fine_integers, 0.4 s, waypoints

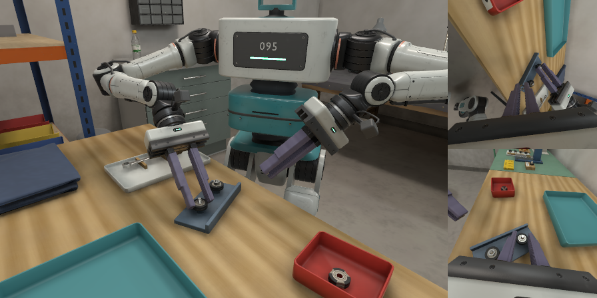R 526 -37 839, 46 58 -67, 78 -63 0, 31. L 417 80 876, 32 -67 -67, 55 -45 71, 12. Base. Camera 964 186 1175, -85 -33 -42, -36 93 0
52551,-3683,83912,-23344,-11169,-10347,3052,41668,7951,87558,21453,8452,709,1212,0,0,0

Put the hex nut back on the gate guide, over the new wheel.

52520,-3763,84029,-23375,-11175,-10303,4452,41679,7954,87551,21453,8453,707,913,3,0,0
